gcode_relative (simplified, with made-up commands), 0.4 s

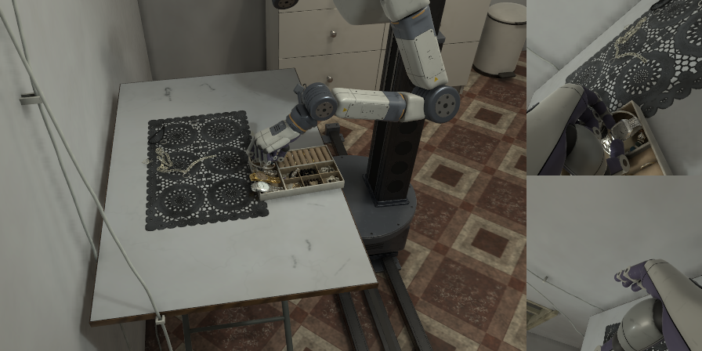R 507 -26 382, 4 99 -11, 99 -6 -13, 96, tips 15 -12 123, 21 106 124, 4 106 125, -13 107 122, -28 104 102. L 384 348 24, 14 1 -99, -99 -9 -14, 7, tips 18 -31 107, 18 -61 108, 6 -45 64, -10 -41 58, -21 -41 52. Base. Camera 499 1326 858, -8 -74 -66, -99 13 -2

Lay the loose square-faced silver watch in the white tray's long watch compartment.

T2 G91 G1 X0.0 Y0.0 Z0.0 A0.0 B0.0 C0.0 S6.2
T2 M100 (thumb) 0.5 3.5 2.3
T2 M100 (index) 0.0 -5.2 2.0
T2 M100 (ring) 0.3 0.4 -0.8
